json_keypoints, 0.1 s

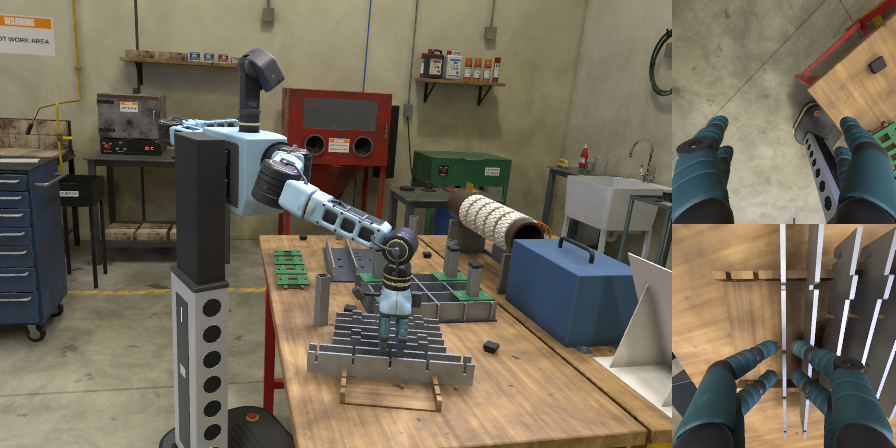R 56 -700 94, 0 0 -100, 62 79 0, 14, tips 19 -15 131, 19 15 131, -19 16 131, -19 -15 131. L 271 508 233, 0 0 -100, 41 -91 0, 112, tips 19 66 131, 19 -66 131, -19 -66 131, -19 66 131. Base. Camera -640 -1457 619, 56 79 -25, 82 -56 6
{"right": {"points": [56.1, -700.7, 213.6, 45.8, -713.5, 93.5, 66.7, -686.7, 93.7], "thumb": [18.6, -15.0, 130.7], "index": [18.6, 15.2, 130.6], "middle": [-18.6, 15.5, 130.8], "ring": [-18.6, -15.5, 130.9]}, "left": {"points": [271.0, 507.6, 352.9, 297.8, 447.4, 232.8, 244.3, 567.8, 232.9], "thumb": [18.6, 66.1, 131.1], "index": [18.6, -66.1, 131.0], "middle": [-18.6, -66.1, 131.0], "ring": [-18.6, 66.1, 131.0]}, "base": [0.0, 0.0, 0.000]}

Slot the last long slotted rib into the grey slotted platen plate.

{"right": {"points": [56.3, -699.7, 207.3, 46.7, -713.5, 87.3, 67.5, -686.4, 87.4], "thumb": [18.6, -14.5, 130.7], "index": [18.6, 14.6, 130.6], "middle": [-18.6, 14.8, 130.9], "ring": [-18.6, -15.2, 130.9]}, "left": {"points": [271.1, 507.8, 352.9, 297.6, 447.4, 232.9, 244.1, 567.8, 232.9]}, "base": [0.0, 0.1, 0.000]}
